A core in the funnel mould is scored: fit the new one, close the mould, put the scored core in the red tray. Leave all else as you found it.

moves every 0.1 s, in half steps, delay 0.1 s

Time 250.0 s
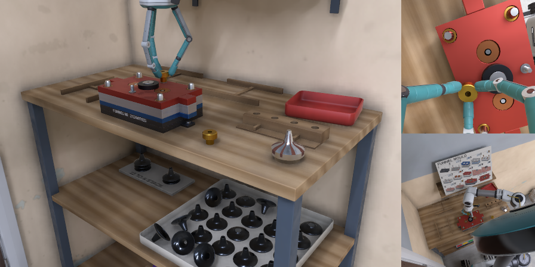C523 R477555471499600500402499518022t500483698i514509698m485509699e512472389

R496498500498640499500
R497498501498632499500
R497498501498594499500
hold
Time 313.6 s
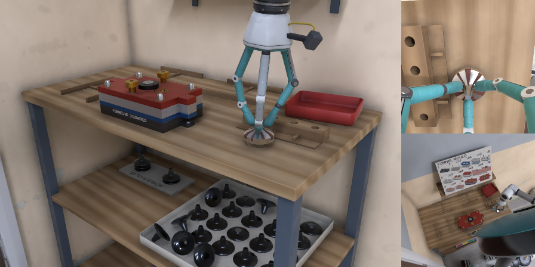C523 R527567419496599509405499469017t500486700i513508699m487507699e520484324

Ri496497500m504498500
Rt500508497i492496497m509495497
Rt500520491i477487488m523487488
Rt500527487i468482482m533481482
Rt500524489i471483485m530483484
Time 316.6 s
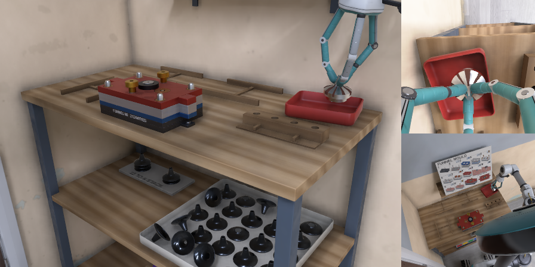C523 R574556450492598517405498469007t500492698i509505698m491506699e521485368

hold
hold
hold
hold
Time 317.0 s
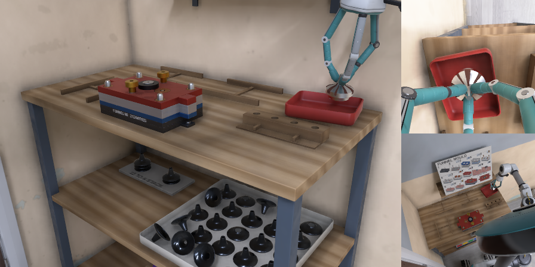C523 R574556450493598518405499469007t500492698i509505698m491506699e521485369

R494492499t500523491i467482482
hold
hold
hold
R495506497
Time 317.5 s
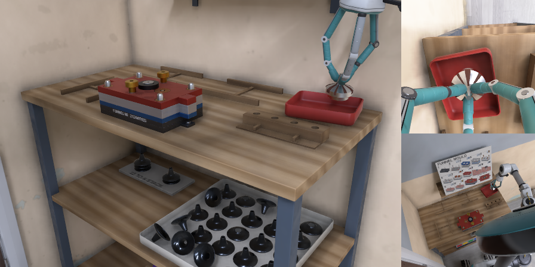C523 R574555450493598518405499469007t500491698i509505698m491505699e521485368

R495518497
R495530497
R496534500
R496530500
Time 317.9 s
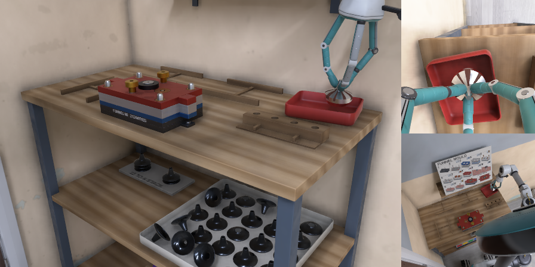C523 R574560450493598518405499469007t500491698i509505698m491505699e521488368

R496524500
R496516500
R496510500
R496504498
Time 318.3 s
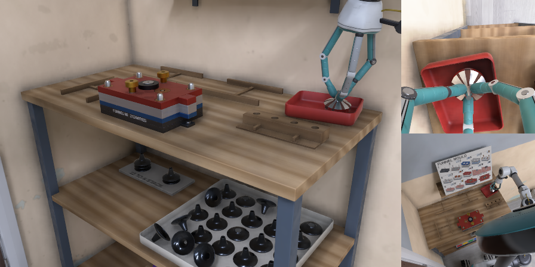C523 R574565450493598518405499469007t500491698i509505698m491505699e521490368

R496498498
hold
hold
R496496500500496500500t500512496i482491492m518490492
R496496500501494498500t500501500i500500501m501500500
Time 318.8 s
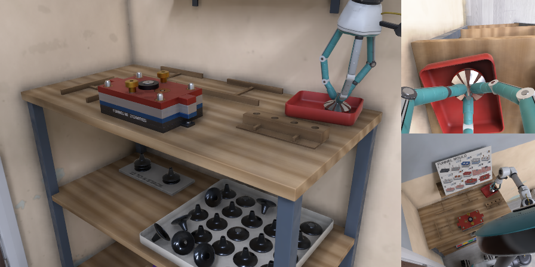C523 R574566450493598518405499469007t500491698i509505698m491505699e521490368

R496496500501492498500t500499500i501500500m499500500
R496494498501492498500t500499500i501501500m499501500
R497494496501492498500t500498499i501501499m499501499
R496494498501492498500t500497499i502501499m499501499
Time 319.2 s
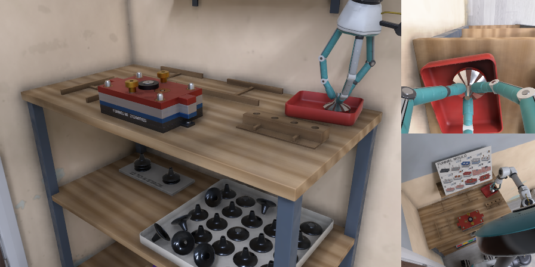C523 R574565450493598518406500465012t500489699i510506699m488507700e521490368

R496488498t500491500i508504500m493504499
R496478498t500487501i511506501m490506500
R495464497t500489501m491505501
R497452494t500494501i505503501
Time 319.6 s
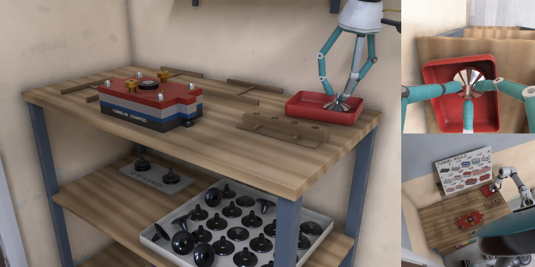C523 R574563450493598518407501462033t500477699i519511699m480512699e521489368

R499442477
R500436457i501501500
R502434440
R503434431e506466446
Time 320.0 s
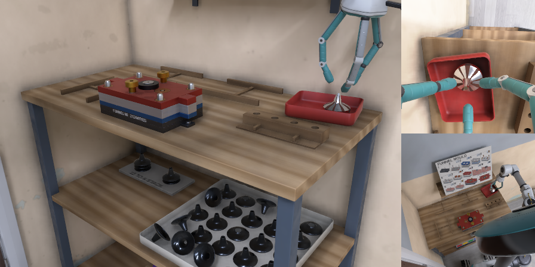C523 R575554446494598518407501462039t500474700i522513700m477513700e522484361

R502444440
R501456455
R498474474
R497486489
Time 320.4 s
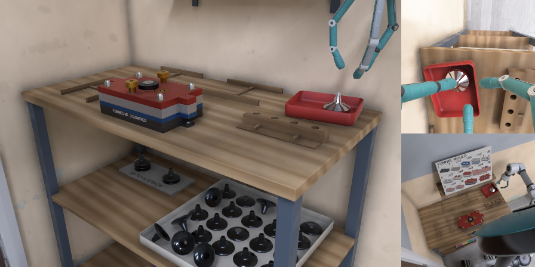C523 R576545436494598519407501462040t500474700i523513699m477513700e522479354

hold
hold
hold
hold
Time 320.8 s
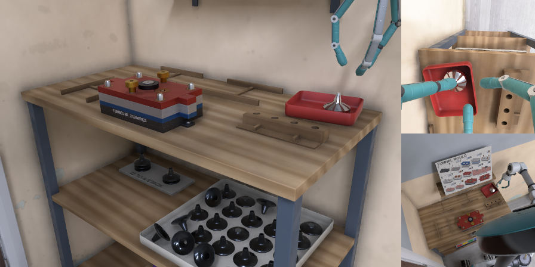C523 R576544435493598518407501462040t500474700i523513699m477513700e522479354

hold
hold
hold
hold
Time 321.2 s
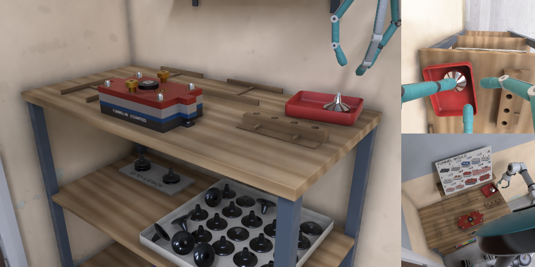C523 R576544435493598518407501462040t500474700i523513699m477513700e522479354

hold
hold
hold
hold
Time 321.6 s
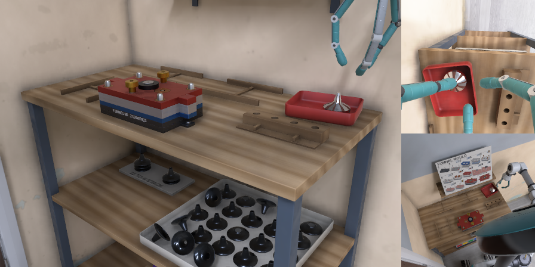C523 R576544435493598518407501462040t500474700i523513699m477513700e522479354

done
